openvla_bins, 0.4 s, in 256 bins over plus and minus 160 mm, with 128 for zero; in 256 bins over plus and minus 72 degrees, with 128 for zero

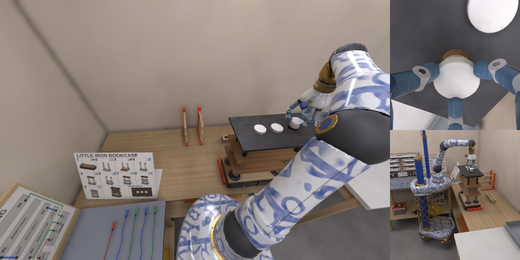R 453 -43 568, 2 68 73, -7 -73 68, 42, tips 0 -27 145, 26 16 146, -25 15 146. Base. Head -6 46. Camera 1607, 0 -70 -72

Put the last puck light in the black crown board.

126 134 132 128 128 128 48 128 128 128 128 128 128 128 128 128 128 128 128 128 128
